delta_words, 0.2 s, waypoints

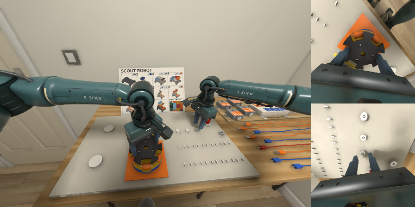R 213 363 383, 1 100 0, -33 0 94, 30. L -36 332 238, -1 100 1, -82 0 -57, 81. Base. Head -4 32. Camera 426, 0 53 85, 100 0 0

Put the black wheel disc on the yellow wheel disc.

R right 1 tipaway 0 L down 10 cw 1 close 11 B499500500 E501501
